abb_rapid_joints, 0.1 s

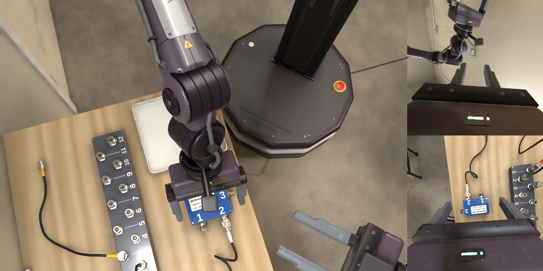R joints 104 17 -114 77 -49 9 -68, 632 -3 126, 31 29 -91, 68 -73 0, 108. L joints 84 42 -72 59 -51 67 47, 640 122 341, 0 -100 -8, 100 0 0, 40. Torso joints 693. Camera 725 31 895, -26 -14 -96, -48 88 0
T_ROB_R: MoveAbsJ [103.7,17.2,-114.1,77.4,-48.9,8.5,-67.7], vmax, fine, tool0;
T_ROB_R: g_MoveTo 108.4;
T_ROB_L: MoveAbsJ [83.5,41.5,-72.4,58.5,-51.0,66.8,46.5], vmax, fine, tool0;
T_ROB_L: g_MoveTo 39.6;
Set_torso [693.4];

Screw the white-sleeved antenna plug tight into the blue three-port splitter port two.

T_ROB_R: MoveAbsJ [105.3,17.4,-113.1,77.7,-50.7,9.8,-67.5], vmax, fine, tool0;
T_ROB_L: MoveAbsJ [83.6,41.5,-72.5,58.4,-51.0,66.8,46.5], vmax, fine, tool0;
